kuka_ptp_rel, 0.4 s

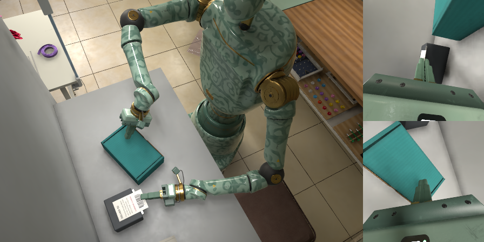R joints 104 11 -109 91 79 -70 36, 581 25 124, 53 16 -83, 84 -27 48, 0. L joints 28 43 -35 89 46 3 -92, 634 264 78, 91 -40 -8, -7 5 -100, 0. Torso joints 290. Base. Camera 688 478 1117, -30 -36 -88, -85 51 8

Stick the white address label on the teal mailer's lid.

R: PTP_REL {A1 -0.88, A2 1.18, A3 2.14, A4 -3.33, A5 5.75, A6 1.23, A7 1.40}
R: GRIP(0.3)
L: PTP_REL {A1 -0.69, A2 -0.01, A3 2.26, A4 2.14, A5 -1.97, A6 -2.92, A7 3.12}
L: GRIP(0.0)
SET_torso({t1 1.1})
